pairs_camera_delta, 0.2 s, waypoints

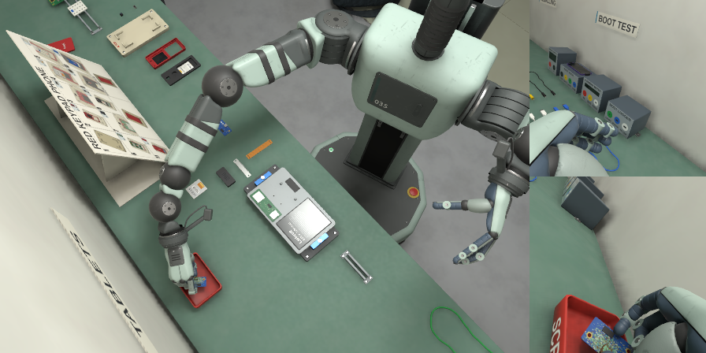R -164 249 1035, 20 64 74, 10 74 -67, 11, tips 14 23 91, 15 54 92, 6 38 53, -9 36 46. L 322 97 769, -85 35 40, -25 -93 28, 81, tips 13 10 103, 18 -89 104, 3 -89 105, -11 -90 102. Base. Camera 1911, -2 -39 -92

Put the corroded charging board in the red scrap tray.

R: position x=+0 y=+4 z=+10 rotation rx=-0.3 ry=+0.0 rz=+0.6 grip=-11 thumb thumb_x=+1 thumb_y=+4 thumb_z=-2 index index_x=+0 index_y=-5 index_z=-3 middle middle_x=+0 middle_y=+0 middle_z=+0 ring ring_x=+0 ring_y=-1 ring_z=+1 | L: position x=+0 y=+0 z=+0 rotation rx=+0.0 ry=+0.0 rz=+0.0 | base forward=-1 left=+0 turn_left=+0.0
